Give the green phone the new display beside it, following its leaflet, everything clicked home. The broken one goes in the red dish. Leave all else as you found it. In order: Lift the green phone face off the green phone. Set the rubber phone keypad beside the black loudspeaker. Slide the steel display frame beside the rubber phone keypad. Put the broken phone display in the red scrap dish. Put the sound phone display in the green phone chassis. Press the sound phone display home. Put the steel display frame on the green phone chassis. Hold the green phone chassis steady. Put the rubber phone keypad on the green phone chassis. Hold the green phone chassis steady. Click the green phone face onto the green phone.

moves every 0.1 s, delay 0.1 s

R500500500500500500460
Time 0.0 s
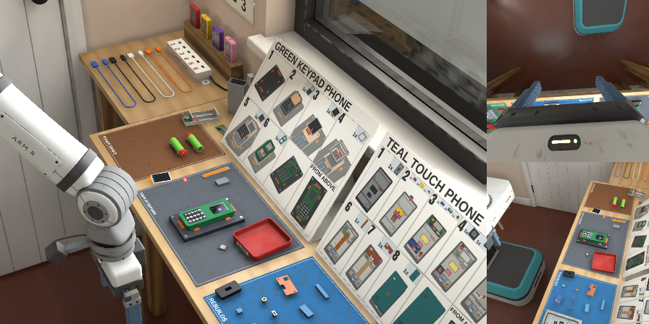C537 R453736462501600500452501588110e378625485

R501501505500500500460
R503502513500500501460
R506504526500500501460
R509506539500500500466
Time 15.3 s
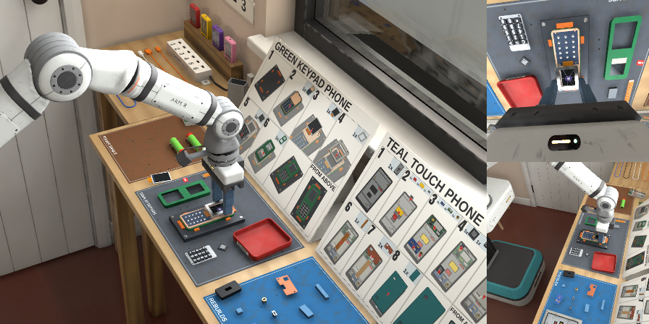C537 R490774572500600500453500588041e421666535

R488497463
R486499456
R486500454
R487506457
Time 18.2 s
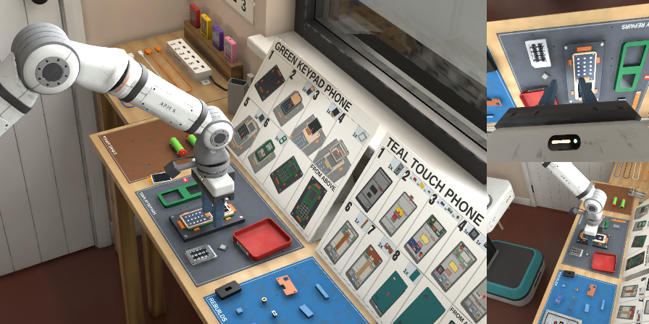C537 R486773563500600500453500588042e418659528

R506503524
R503502513
hold
hold
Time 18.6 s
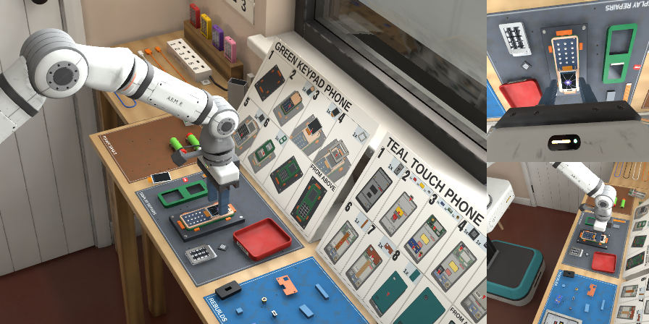C537 R488774572500600500453500588042e420664534

hold
hold
R500500500
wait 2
R500505500
R500509500500500500497
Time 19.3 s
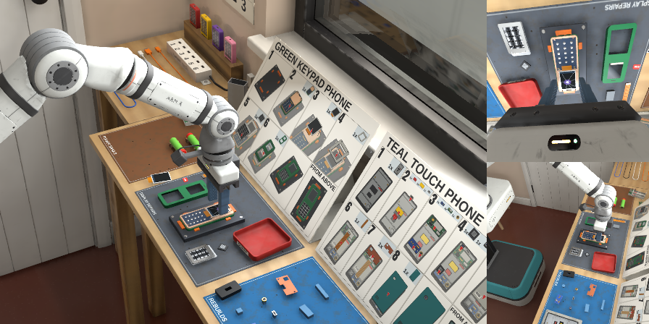C537 R488774572500600500453500588042e420664534

R500508500
R500504500
hold
hold
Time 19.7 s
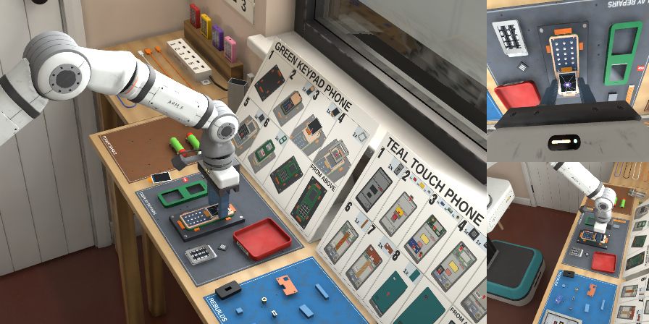C537 R488777572500600500453500588039e421666535

R500500500500500500488
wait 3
R500500500500500500493
hold
hold
R500496500
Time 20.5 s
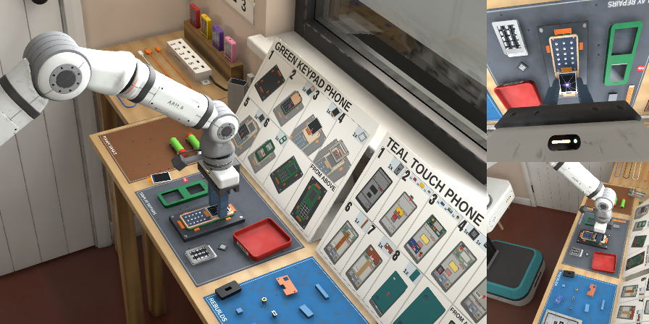C537 R488777572500600500453500588033e421666535

R501493499
R507490493
R516491486
R528494476
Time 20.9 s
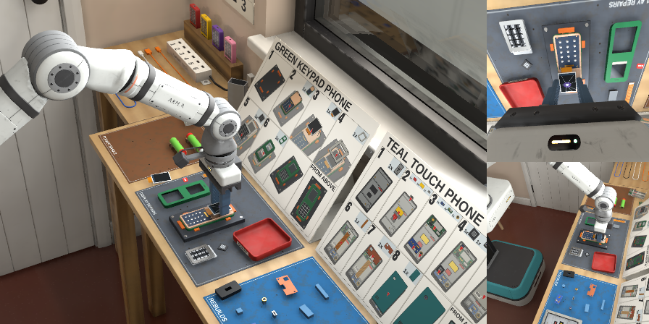C537 R490774571500600500453500588033e421665534

R538498468
R542501465
R539503467
R528506475500500499500
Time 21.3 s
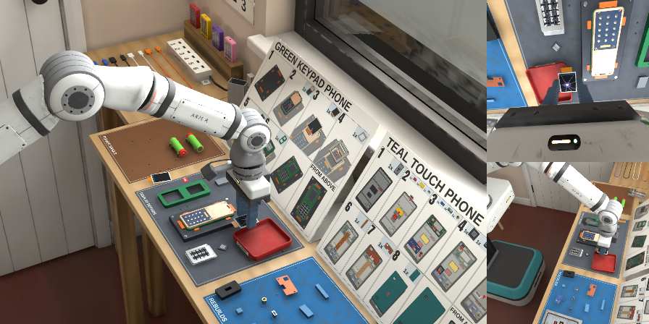C537 R506774558499600500453500588033e428671528

R517507485
R508505494
hold
hold
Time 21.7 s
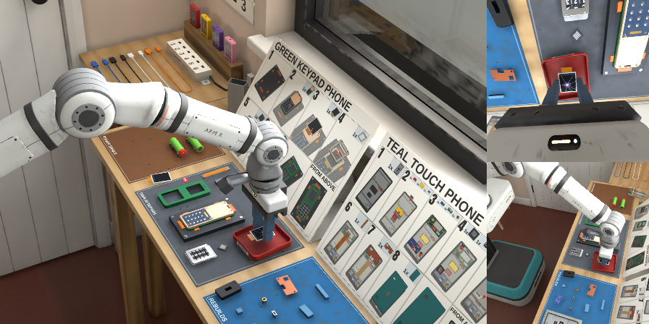C537 R512776552500600500453500588033e433678524

hold
hold
R500508500
R501515501
R501515501
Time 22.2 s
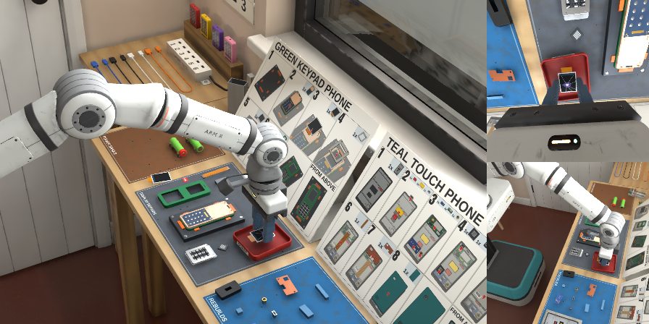C537 R512778553500600500453500588033e433678524

R500509501
hold
hold
hold
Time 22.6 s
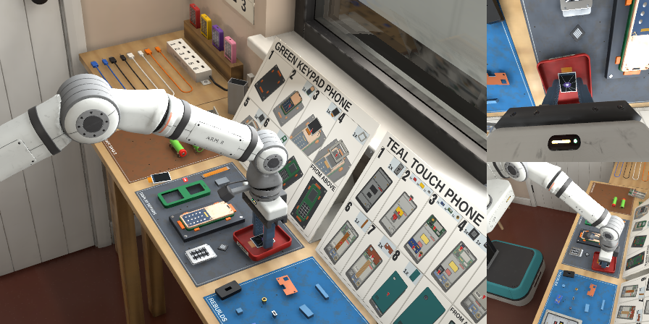C537 R513782553500600500453500588033e434681525

R500500500500500500510
R500500500500500500509
hold
hold
R500495500
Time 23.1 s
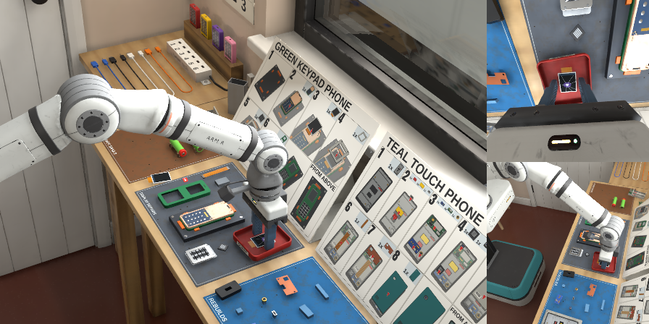C537 R513782553500600500453500588042e434681525

R499488500
R492481507
R480480519
R469484530500501500500
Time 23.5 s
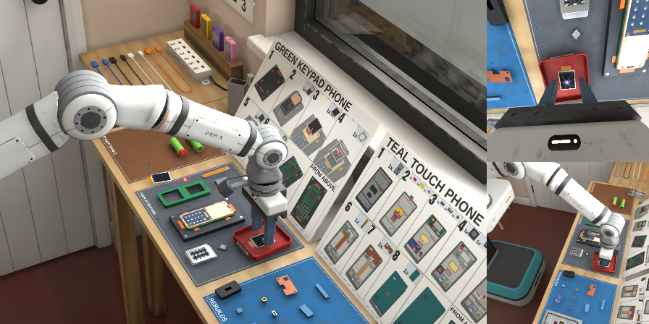C537 R511777554500600500453500588042e432678525

R462492536500503500500
R459498538500504500500
R459500539500504500500
R459499539500505500500
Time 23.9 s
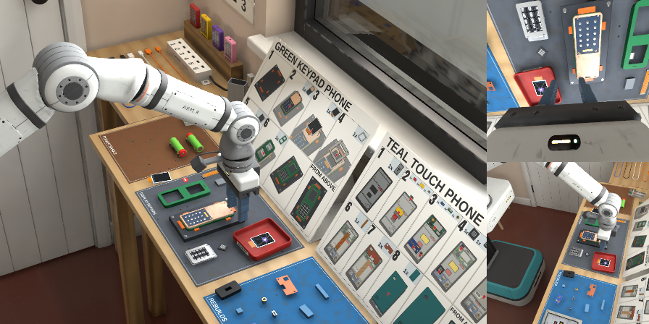C537 R496773568501600500456500590042e424668532

R459499539500505501500
R459500539500505501500
R460500539500505500500
R459500538500505500500
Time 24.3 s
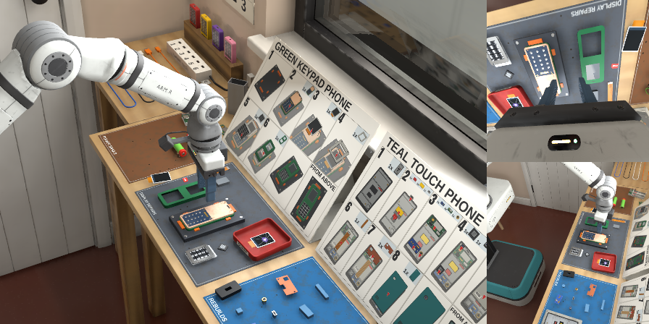C537 R479773584500600500463500593042e415663540

R459499538500505500500
R461501538
R462505536500502501500
R470510528
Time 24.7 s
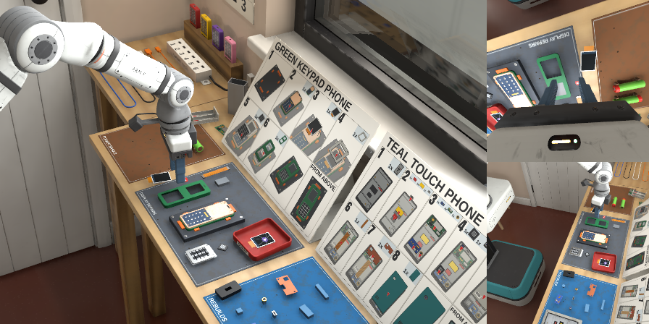C537 R462773600501600500469501595042e406660549

R483513516
R494512506501500500500
hold
hold
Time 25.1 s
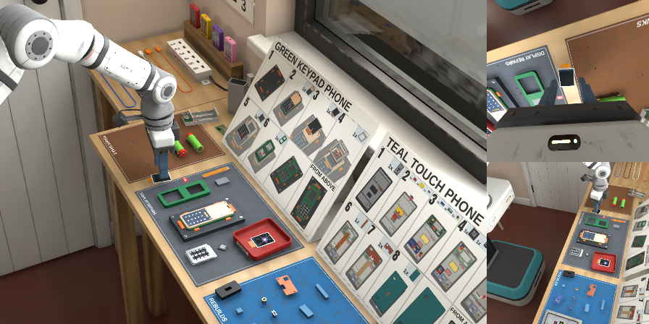C537 R453778608500600500470500595042e403663554

hold
hold
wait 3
R499505498500501500500
R498509497
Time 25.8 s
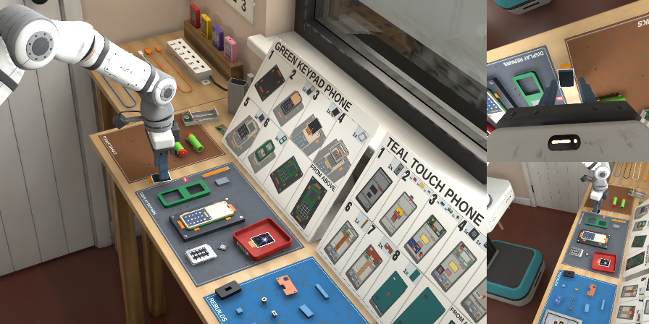C537 R453779608500600500470500595042e403663554

R499510497
R500507499500500500497
R500505500
hold
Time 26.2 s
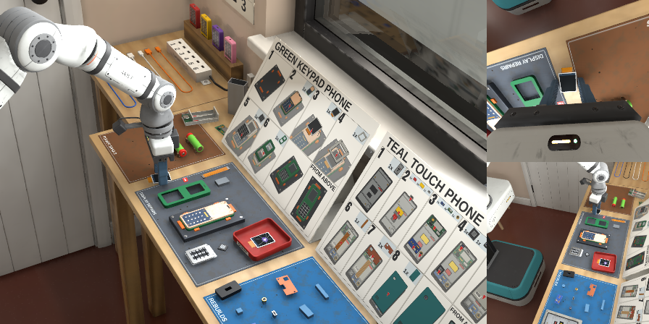C537 R453783607500600500471500596039e404664555

R500501500
R500501500500500500488
hold
hold
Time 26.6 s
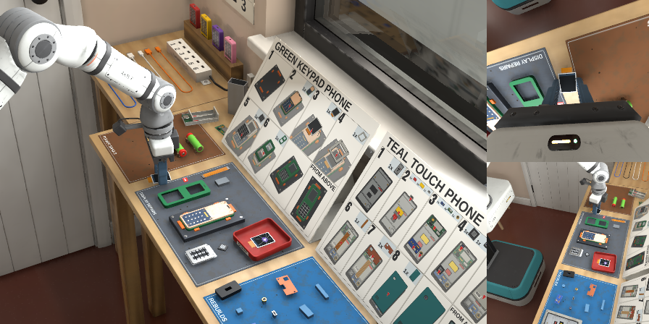C537 R453783607500600500471500596033e404664555

hold
R500501500500500500493
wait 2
R500495500
R501487498
R507478492
R514475485500499500500
